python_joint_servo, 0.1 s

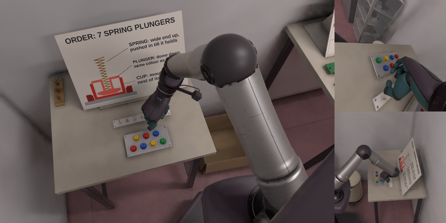R joints -32 48 -8 93 -132 -62 34, 411 282 33, 5 5 -100, -74 67 -1, 11, tips 18 29 107, 18 66 107, 6 43 74, -9 40 66, -21 39 59. Torso joints 648. Base. Camera -7 271 898, 47 -3 -88, -10 -100 -2
arm.servo_j([-0.551, 0.846, -0.147, 1.630, -2.296, -1.081, 0.585])
arm.gripper.move(0.011)
arm.move_thumb(0.018, 0.029, 0.107)
arm.move_index(0.018, 0.066, 0.107)
arm.move_middle(0.006, 0.043, 0.074)
arm.move_ring(-0.009, 0.040, 0.066)
arm.move_little(-0.021, 0.039, 0.059)
torso.move(0.648)
base.move(0.000, 0.000, 0.000)

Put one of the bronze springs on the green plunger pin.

arm.servo_j([-0.475, 0.871, -0.160, 1.583, -2.241, -1.073, 0.571])
arm.move_index(0.018, 0.065, 0.107)
arm.move_little(-0.021, 0.039, 0.060)
